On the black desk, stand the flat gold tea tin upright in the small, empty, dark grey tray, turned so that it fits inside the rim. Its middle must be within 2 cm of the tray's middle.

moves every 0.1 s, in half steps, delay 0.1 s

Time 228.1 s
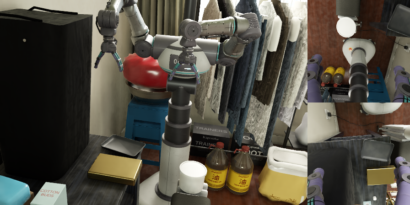C523 R462572501500600500598500482083t500450596i508549597m492549597e471511553 L531574485500600500402500518083t500550596i508451597m492451597e584530503

hold
Le498492507
Le492480516
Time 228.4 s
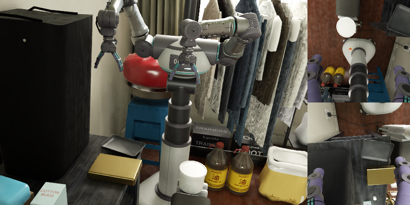C523 R462572501500600500598500482083t500450596i508549597m492549597e471511553 L531574485500600500402500518083t500550596i508451597m492451597e584530503

Le489472521
Le487470523
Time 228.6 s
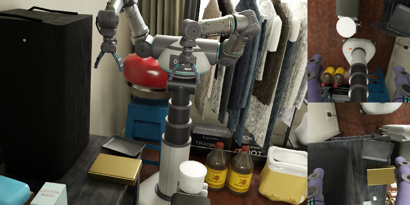C523 R462572501500600500598500482083t500450596i508549597m492549597e471512553 L531574485500600500402500518083t500550596i508451597m492451597e583528504

L498502497498498504500
L495508491497496510500
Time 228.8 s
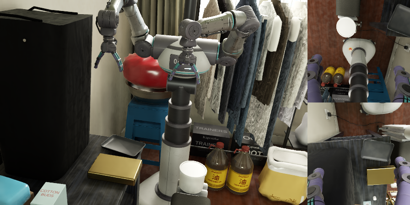C523 R462572501500600500598500482083t500450596i508549597m492549597e471511553 L531574485500600500402500518083t500550596i508451597m492451597e582525507

L494516482495492517500
L490522475491486525500
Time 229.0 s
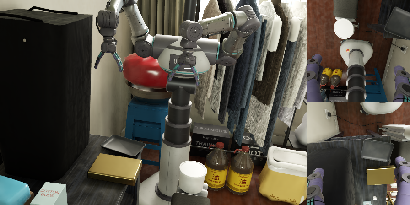C523 R462572501500600500598500482083t500450596i508549597m492549597e471511553 L530576483495600498401495516083t500550596i508451597m492451597e582525507

L487528470488484530500
L484532467487482533500
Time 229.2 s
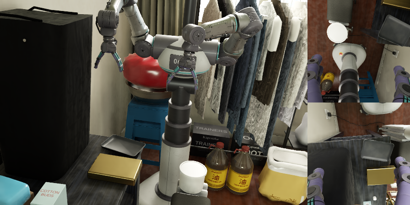C523 R462572501500600500598500482083t500450596i508549597m492549597e471511553 L529578480485599494402486511083t500550596i508451597m492451597e584526506

L484532467487482533500
L486532466487482533500e514512492
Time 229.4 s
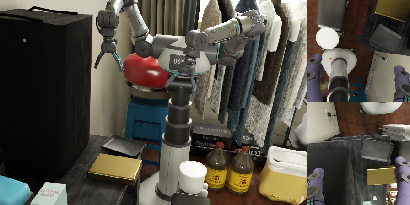C523 R462572501500600500598500482083t500450596i508549597m492549597e471511553 L527582476474596489403474506083t500550596i508451597m492451597e587528505

L484532467487484533500e509512493
L484532467489484534500
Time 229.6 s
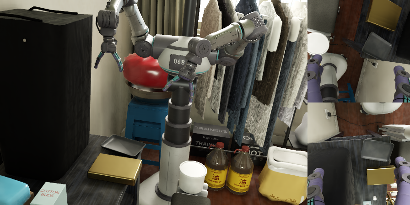C523 R462572501500600500598500482083t500450596i508549597m492549597e471511553 L525585473464591483407463501083t500550596i508451597m492451597e588529504

L483532465489482534500
L483534465487482533500
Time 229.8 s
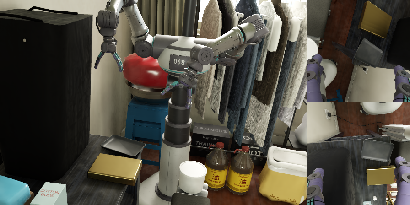C523 R462572501500600500598500482083t500450596i508549597m492549597e471511553 L523589469454585477413452497083t500550596i508451597m492451597e589531503

L483534465487482533500
L483536468487484533500
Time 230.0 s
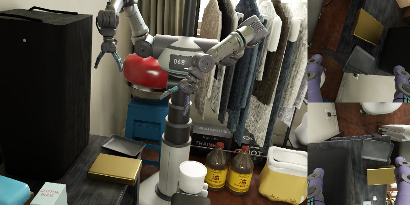C523 R462572501500600500598500482083t500450596i508549597m492549597e471511553 L521592465446578470419441494083t500550596i508451597m492451597e588532502

L484536470489484534500e399480521
L483532468489484534500
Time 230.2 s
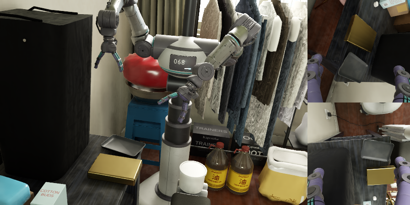C523 R462572501500600500598500482083t500450596i508549597m492549597e471511553 L519597462439570464427432492083t500550596i508451597m492451597e582531502

L483528462486482534500
L483532462486482534500
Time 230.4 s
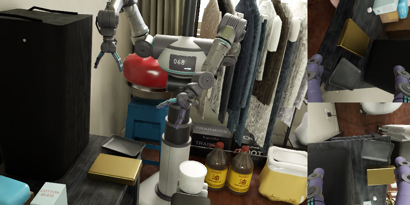C523 R462572501500600500598500482083t500450596i508549597m492549597e471511553 L517600458433560457437423490083t500550596i508451597m492451597e571531504

L484536464488482533500
L483536465487482533500
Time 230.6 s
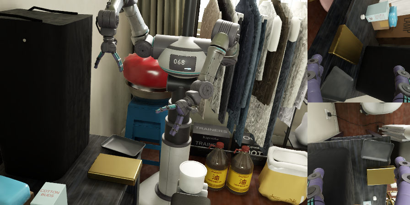C523 R462572501500600500598500482083t500450596i508549597m492549597e471511553 L515603454429550450448415490083t500550596i508451597m492451597e565536503

L481536466487482533500
L481538466487482533500e502582473
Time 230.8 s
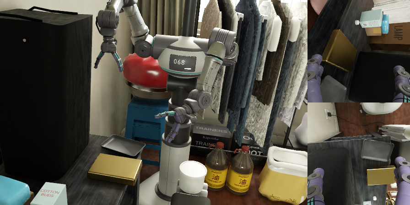C523 R462572501500600500598500482083t500450596i508549597m492549597e471511553 L513607450427538443459409491083t500550596i508451597m492451597e563543500

L481538466487482533500e510592474
L481538466489482534500e510596484
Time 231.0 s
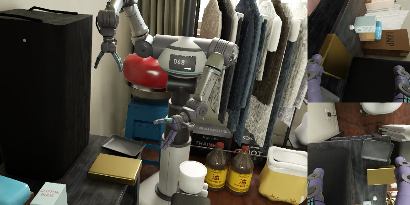C523 R462572501500600500598500482083t500450596i508549597m492549597e471511553 L511611446427527437471405492083t500550596i508451597m492451597e562551498

L483536468488484533500e506602495
L484534470488484530500e502604506
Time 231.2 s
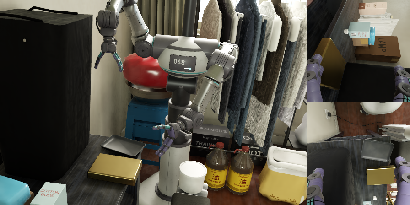C523 R462572501500600500598500482083t500450596i508549597m492549597e471511553 L509615442429515432484401495083t500550596i508451597m492451597e563562496

L489526476491488525500e495586514
L495518484495490517500e494560515
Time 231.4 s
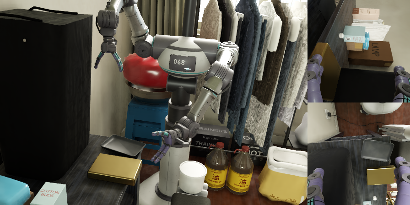C523 R462572501500600500598500482083t500450596i508549597m492549597e471511553 L507618439432505427494400498083t500550596i508451597m492451597e564573496

L497510492
hold
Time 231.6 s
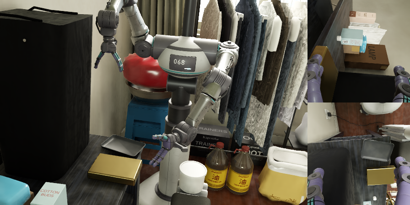C523 R462572501500600500598500482083t500450596i508549597m492549597e471511553 L507620438434501425500400499083t500550596i508451597m492451597e563580498

hold
hold
R501506502e500506500 L500506500e498510501
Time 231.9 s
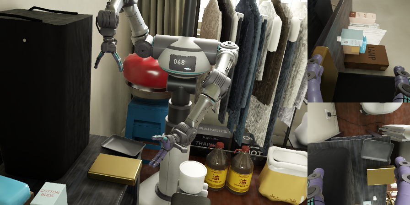C523 R462572501500600500598500482083t500450596i508549597m492549597e471511553 L507620438434501425500400499083t500550596i508451597m492451597e563581498

R501520502e500520500 L500520500e498524501
R500536500e500534500 L500536500e498538501
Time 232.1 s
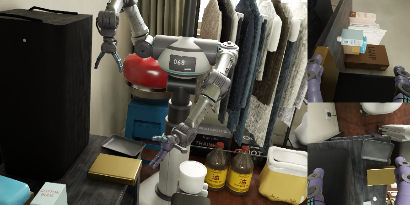C523 R462574501500600500598500482083t500450596i508549597m492549597e471512553 L507621438434501425500400500083t500550596i508451597m492451597e563582498

R500548500e499542498 L500548500e498552504
R500550500e499542498 L500550500e497554505
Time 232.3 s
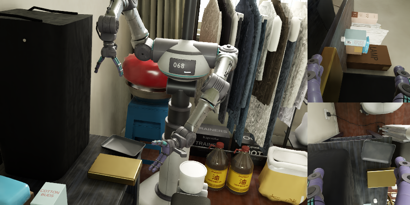C523 R462578501500600500598500482083t500450596i508549597m492549597e471515553 L506626438434501425499400500083t500550596i508451597m492451597e563586499

R500542500e500540500 L500542500e498546501
R500538500e500540500 L500538500e500540500
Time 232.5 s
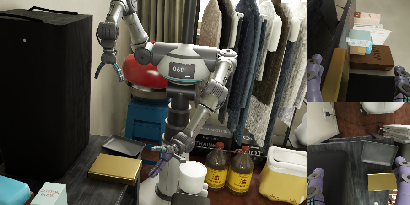C523 R462584501500600500598500482083t500450596i508549597m492549597e471520552 L506631438434501425500400500083t500550596i508451597m492451597e562591499

R500536500e501540502 L500536500e500538500
R500538500e501540502 L500538500e500540500
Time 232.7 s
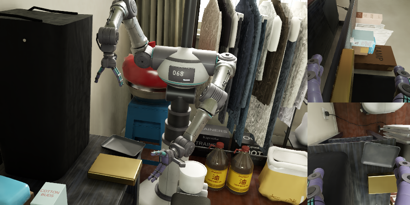C523 R462588501500600500598500482083t500450596i508549597m492549597e471524552 L506635437434501425500400500083t500550596i508451597m492451597e562596499

R501534502e500540503 L500534500e500536497
R501524502e502536506 L501524502e503522495
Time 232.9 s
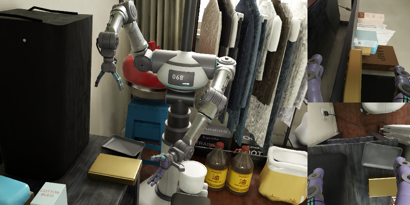C523 R462592501500600500598500482083t500450596i508549597m492549597e471528552 L506640437434501425499400500083t500550596i508451597m492451597e562600499

hold
hold
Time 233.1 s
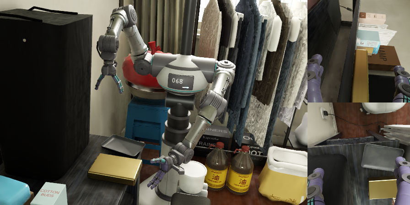C523 R462594501500600500598500482083t500450596i508549597m492549597e471532553 L506642438434501425499400500083t500550596i508451597m492451597e563603499

L500498500498500501500
hold
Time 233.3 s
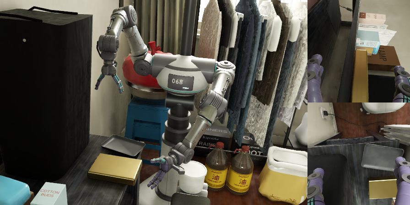C523 R462594501500600500598500482083t500450596i508549597m492549597e471533553 L507641437434500425500400500083t500550596i508451597m492451597e563602498

hold
L493498508t500497500i500503500m500503500
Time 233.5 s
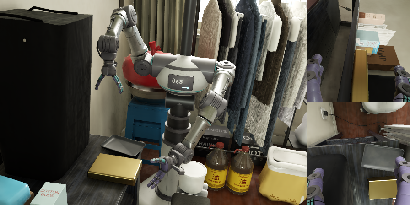C523 R462594501500600500598500482083t500450596i508549597m492549597e471533553 L506641437434500425500400500083t500550596i508451597m492451597e563603498

L484496518t500494500i500506500m500506500
L472494529t500491500i500509500m500509500e499494498
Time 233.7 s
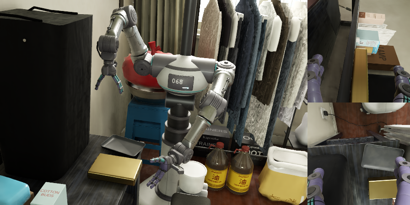C523 R462594501500600500598500482083t500450596i508549597m492549597e471533553 L505641439434500425500400500083t500548596i508452597m492452597e563603498

L463494534t500489500i500510500m500510500e496500501
L461494528t500490500i500511500m500511500e491506505
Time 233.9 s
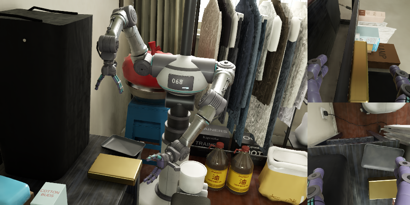C523 R462594501500600500598500482083t500450596i508549597m492549597e471533553 L502641442434500425500400500074t500543596i508458597m492458597e562602498

L463496521t500492500i500511500m500511500e489512509
L474498513t500494500i500505500m500505500e491512507
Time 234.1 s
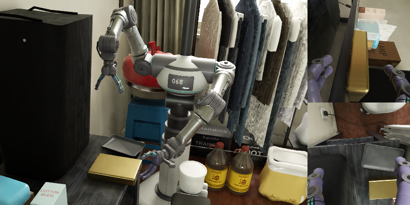C523 R462594501500600500598500482083t500450596i508549597m492549597e471533553 L498640445434500425500400500061t500537596i508464597m492464597e561602499

L484498505t500495500i500504500m500504500e494510505
L491500502t500495500i500504500m500504500
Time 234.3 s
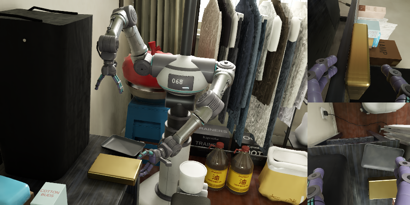C523 R462594501500600500598500482083t500450596i508549597m492549597e471533553 L496640446434500425500400500054t500533596i508468597m492468597e560603500

R500498500 Li500508499m500508499
Lt500504500i500501500m500501500
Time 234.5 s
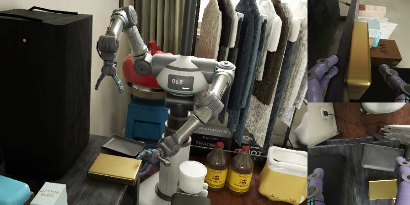C523 R462594501500600500598500482083t500450596i508549597m492549597e471533553 L495640446434500425500400500049t500531596i508470597m492470597e560604500

Lt500501500i500501500m500501500
Lt500498499i500501500m500501500
Lt500495500i500505500m500505500
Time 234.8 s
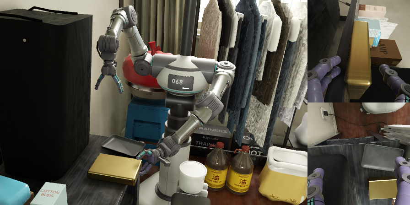C523 R462594501500600500598500482083t500450596i508549597m492549597e471533553 L495640446434500425500400500049t500532597i508472597m492472597e560604500

Lt500495500
Lt500495500i500505500m500505500
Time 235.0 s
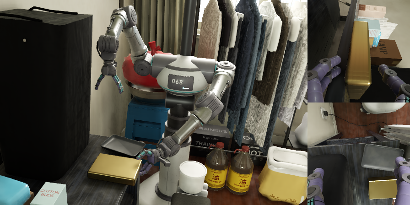C523 R462594501500600500598500482083t500450596i508549597m492549597e471533553 L495640446434500425500400500045t500530596i508474597m492474597e560604500

Lt500495500i500505500m500505500
Lt500495500i500505500m500505500
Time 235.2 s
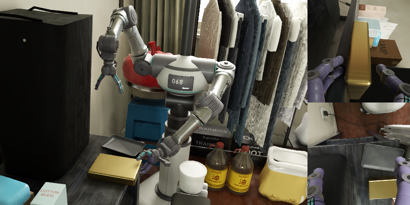C523 R462594501500600500598500482083t500450596i508549597m492549597e471533553 L495640446434500425500400500039t500527596i508477597m492477597e560604500

Lt500495500i500505500m500505500
Lt500495500i500505500m500505500
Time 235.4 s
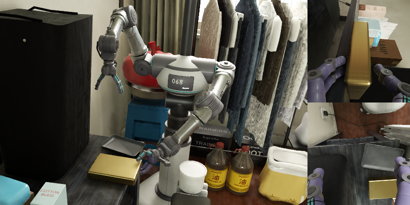C523 R462594501500600500598500482083t500450596i508549597m492549597e471533553 L495640446434500425500400500033t500524596i508479597m492479597e560604500

Lt500495500i500505500m500505500
Lt500495500i500501500m500501500
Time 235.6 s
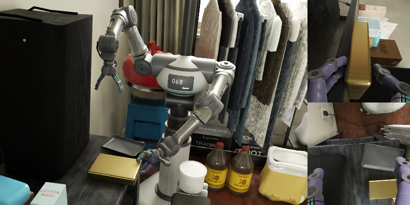C523 R462594501500600500598500482083t500450596i508549597m492549597e471533553 L495640446434500425500400500029t500521596i508481597m492481597e560604500

Li500499500m500499500
Lt500485495i500513496m500513496
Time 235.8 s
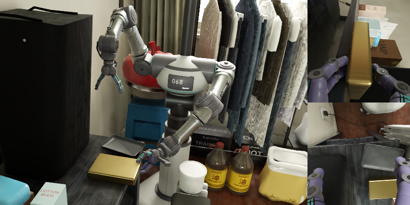C523 R462594501500600500598500482083t500450596i508549597m492549597e471533553 L495640446434500425500400500026t500519596i508482597m492482597e560604500

Lt500474486i500524490m500524490
Lt500468477i500531484m500531484
L500498500
L501490502t500468478i500530484m500530484
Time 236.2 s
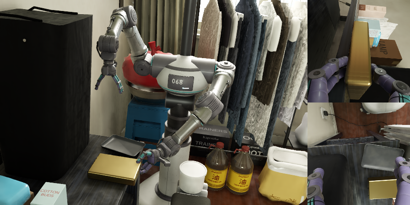C523 R462594501500600500598500482083t500450596i508549597m492549597e471533553 L495640446434500425500400500022t500516596i508483597m492483597e560604500

L501480502500502497500
L501466502498506494500t500469478e523470484
